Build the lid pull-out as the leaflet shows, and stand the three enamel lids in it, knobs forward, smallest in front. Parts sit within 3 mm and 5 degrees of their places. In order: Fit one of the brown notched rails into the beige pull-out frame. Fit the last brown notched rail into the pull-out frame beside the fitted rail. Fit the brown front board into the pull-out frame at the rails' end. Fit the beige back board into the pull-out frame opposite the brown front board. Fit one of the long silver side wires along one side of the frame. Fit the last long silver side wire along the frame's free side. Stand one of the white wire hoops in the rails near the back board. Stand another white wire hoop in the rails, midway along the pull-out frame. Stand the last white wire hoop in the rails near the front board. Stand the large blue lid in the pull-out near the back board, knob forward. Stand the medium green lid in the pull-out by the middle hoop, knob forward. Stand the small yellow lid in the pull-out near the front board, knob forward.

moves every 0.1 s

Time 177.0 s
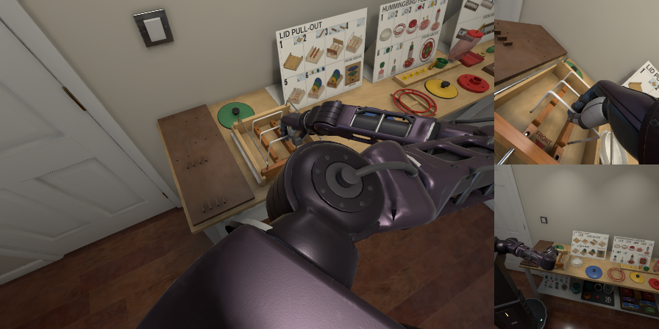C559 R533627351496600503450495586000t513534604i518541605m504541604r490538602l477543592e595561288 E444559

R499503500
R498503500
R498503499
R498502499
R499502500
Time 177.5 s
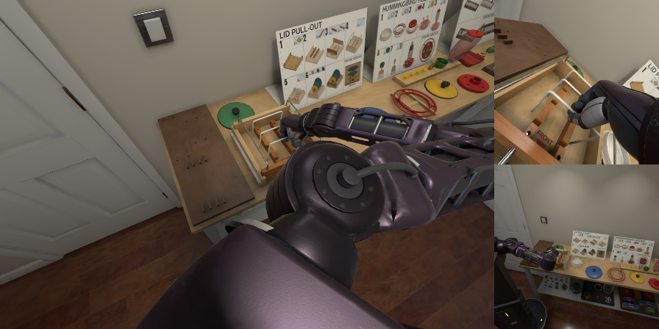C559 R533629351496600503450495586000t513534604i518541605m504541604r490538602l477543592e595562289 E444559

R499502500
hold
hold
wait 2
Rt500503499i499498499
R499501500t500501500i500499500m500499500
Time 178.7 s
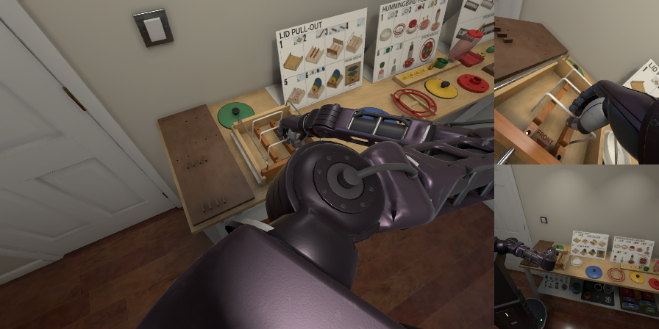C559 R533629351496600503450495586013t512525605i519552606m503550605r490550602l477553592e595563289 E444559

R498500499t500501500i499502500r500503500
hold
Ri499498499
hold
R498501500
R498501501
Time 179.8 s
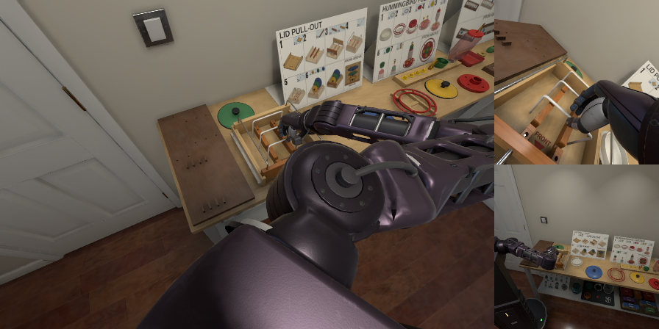C559 R533624352496600503450495586012t512527605i517552605m503551605r490552602l477554592e595561289 E444559

R498466499
hold
hold
R498500500
hold
hold
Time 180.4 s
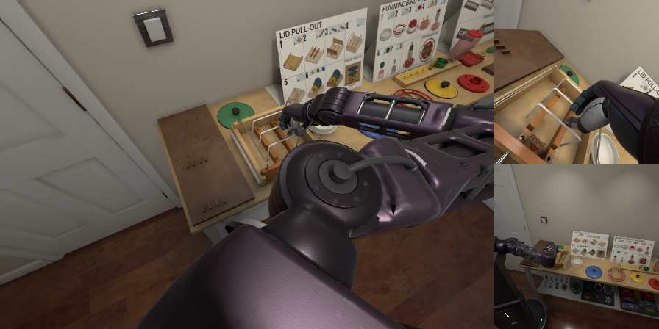C559 R533619352496600503450495586012t512527605i517552605m503551605r490552602l477554592e596555289 E444559

R497498503500498499500
R494495509500496498500e496497513
R488492515499493496500e494491523
R480490520499491495500e489486535
R471488523498488495500
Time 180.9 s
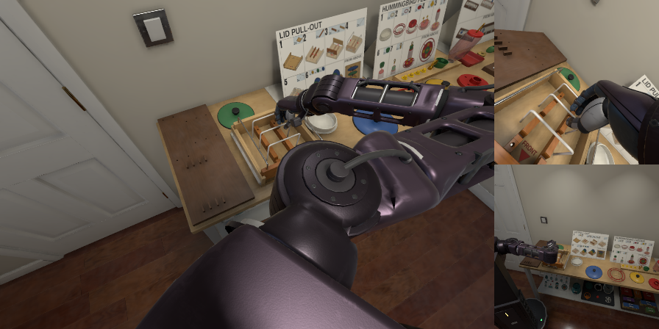C559 R529615357500600502442498581012t512527605i517552605m503551605r490552602l477554592e593551298 E444559

R459488523496486496500
R446488520495484498500
R433490514493482500500e459492555
R424494505491481503500e452496554
R418498494489480506500
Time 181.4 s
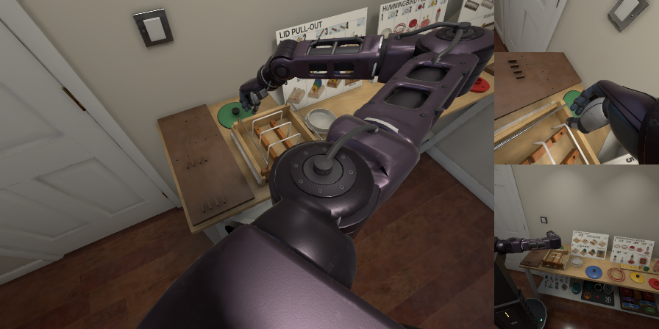C559 R501611365503600492421507561012t512527605i517552605m503551605r490552602l477554592e575547324 E444559

R416500483487481508500
R418501474485482510500
R425500468484485511500
R435500466484487511500
R447499467485489510500e464524512
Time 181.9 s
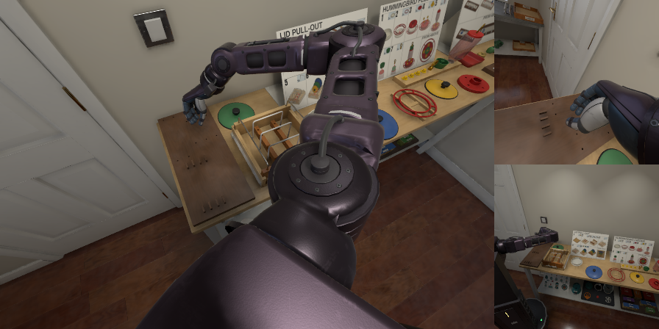C559 R462611351493593465406506532012t512527605i517552605m503551605r490552602l477554592e549555341 E444559

R460499472488492509500e475532505
R474499479491495507500
R486498489495498504500
R494498495
hold
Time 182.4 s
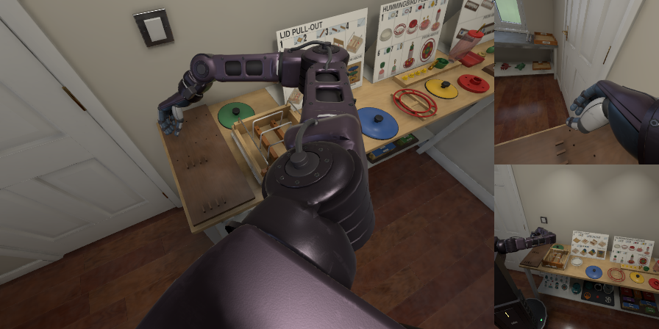C559 R449610342488587451403500524012t512527605i517552605m503551605r490552602l477554592e541564342 E444559

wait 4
R500499498
hold
hold
hold
Rt500498500i500502501m500501500
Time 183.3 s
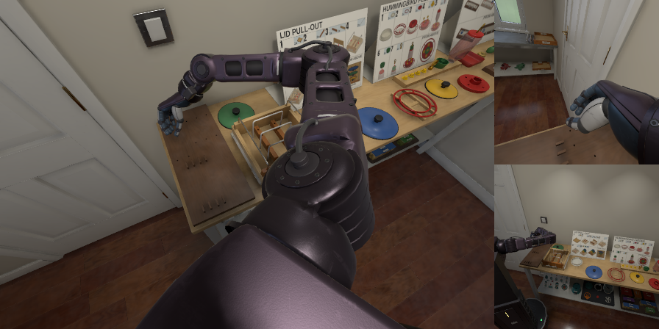C559 R449610342488587452403500524012t512527605i517552605m503551605r490552602l477554592e541564342 E444559

Rt500490502i501512503m500507502r500496497l500499500
Rt500477502i502525502m500520503r501484485l503489494
Rt500469499i502529499m501530501r502482470l506480481
Rt500473497i502524496m502529498r502488462l505481466
Rm502519497r501497473l502492467
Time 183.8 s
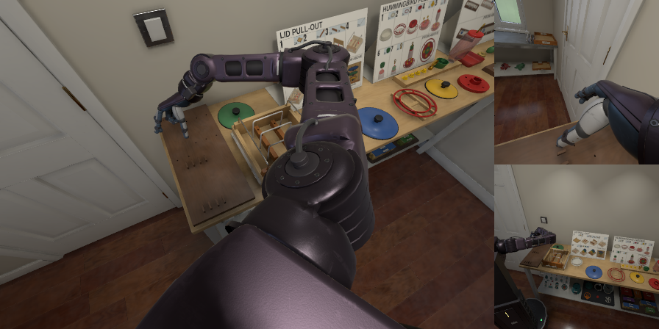C559 R449610342488587452403500524078t512494605i520585606m505584607r492532565l483532564e541564342 E444559

hold
Rr500501495l500501495
Ri500503499r500501496l500500497
Rl500500498
hold
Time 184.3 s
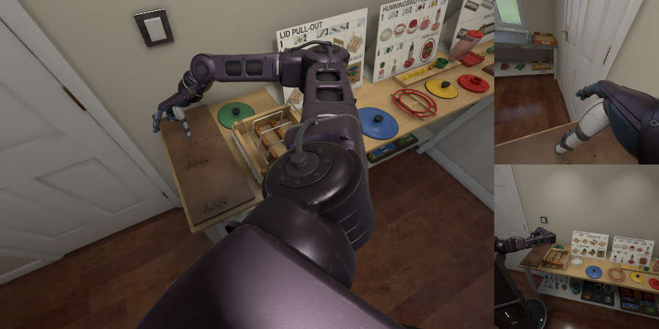C559 R449610342488587452403500524080t512490603i520588605m506590605r492534555l482533550e541564342 E444559

B500498497
B499494490
R501500499 B499487479
B498481468
B497474458
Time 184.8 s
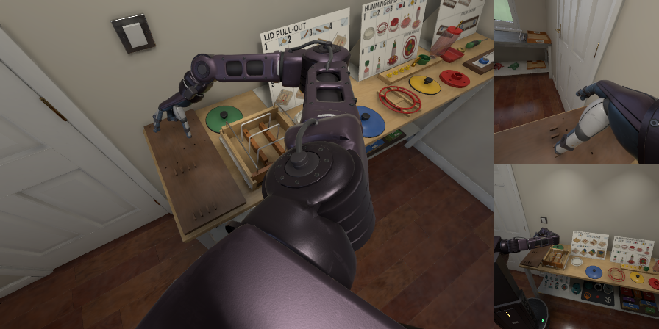C559 R450610342488587452403500524080t512490603i520589604m506590605r492534555l482533550e539564342 E444559

B496469449
B495464440
B494460433
B494456427
B493454423
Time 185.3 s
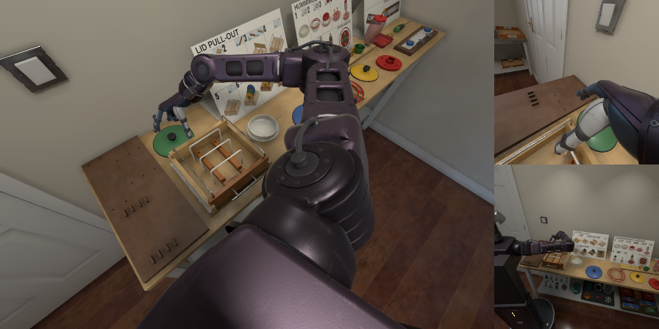C559 R450610342488587452403500524080t512490603i520589604m506590605r492534555l482533550e537564341 E444559

B493452419
B493451418
B493450417
B492451420
B492453422
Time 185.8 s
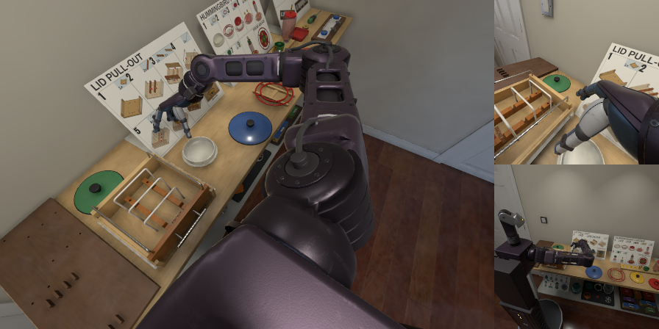C559 R449610342488587451403500524080t512490603i520589604m506590605r492534555l482533550e536563341 E444559

B493456427
B495460433
B495464440
B496468446
B497473455
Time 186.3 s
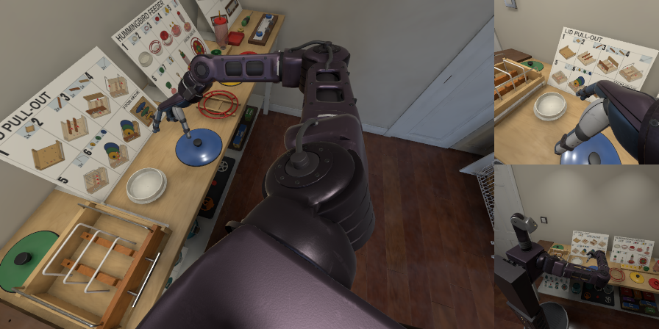C559 R449610341488587452403500524080t512490603i520589604m506590605r492534555l482533550e538564341 E444559

B498479466
B498486477
B499493488
hold
hold
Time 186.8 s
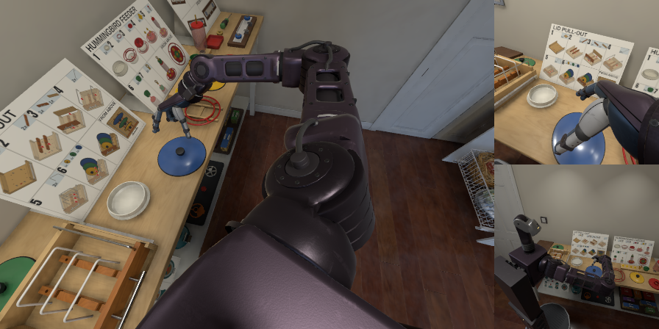C559 R449610341488587452403500524080t512490603i520589604m506590605r492534555l482533550e541564342 E444559

hold
hold
hold
hold
hold
E502501
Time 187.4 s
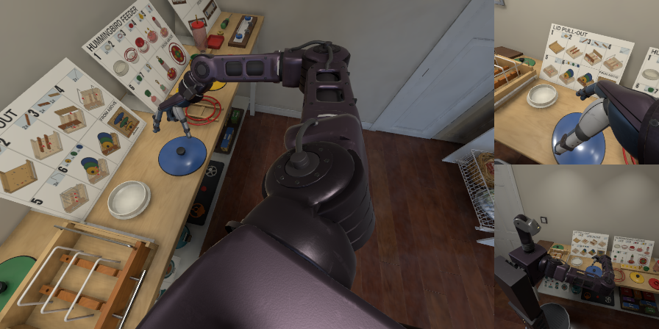C559 R449610342488587452403500524080t512490603i520589604m506590605r492534555l482533550e541564342 E444559

E518500
E546499
E580498
E611497
E629496
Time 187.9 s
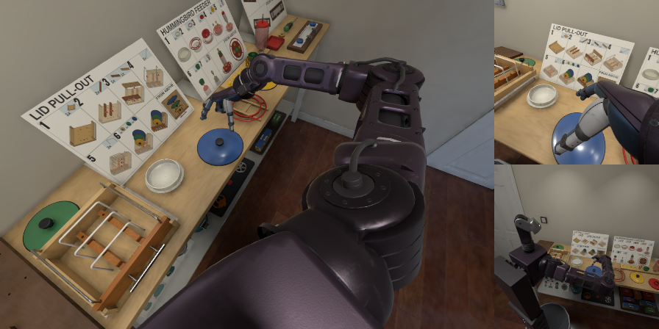C559 R489610353473587458416500555080t512490603i520589604m506590605r492534555l482533550e575564323 E464559

E633496
E620496
E592497
E556498
hold
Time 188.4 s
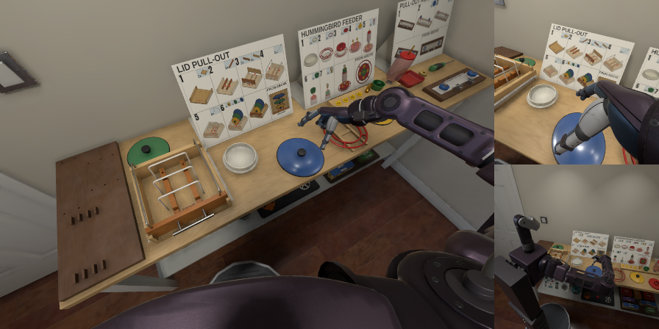C558 R551611344456587477455500589080t512490603i520589604m506590605r492534555l482533550e611564275 E494558

hold
hold
hold
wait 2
R493519506500499500500t500511501i500494501m500493500
R489537513500497500500t500516501i500488501m500488500
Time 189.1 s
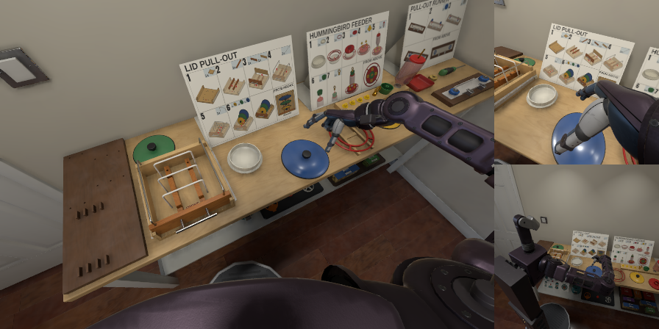C558 R553613345455587478456500590080t512492604i520587605m506588605r492534555l482533550e611565274 E495558

R497546521t500514501i500489500m500488500
R509542525t500511500i500493499m500488500
R514534522i500492499m500490500
R511524516t501507500i500499500m500498500
R506512508t501516498i500494500m500495499r500500498l500500498
